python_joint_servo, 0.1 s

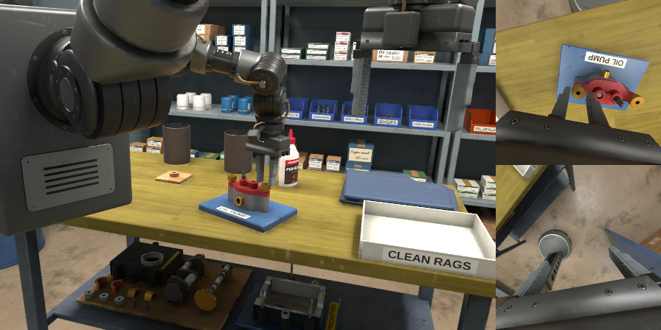R joints 5 135 7 121 -72 43 130, 329 -482 1348, 0 0 -100, 0 -100 0, 110. L joints 98 -14 -120 46 -72 28 -24, 619 -3 1082, 0 0 -100, -7 100 0, 30. Torso joints 887. Camera -160 -701 1422, 68 67 -28, 71 -71 3
right.servo_j([0.081, 2.350, 0.127, 2.118, -1.262, 0.758, 2.262])
right.gripper.move(0.110)
left.servo_j([1.714, -0.240, -2.093, 0.795, -1.260, 0.486, -0.428])
left.gripper.move(0.030)
torso.move(0.887)

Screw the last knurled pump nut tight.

right.servo_j([0.079, 2.345, 0.126, 2.122, -1.260, 0.752, 2.266])
left.servo_j([1.696, -0.242, -2.056, 0.763, -1.292, 0.456, 0.084])
torso.move(0.889)
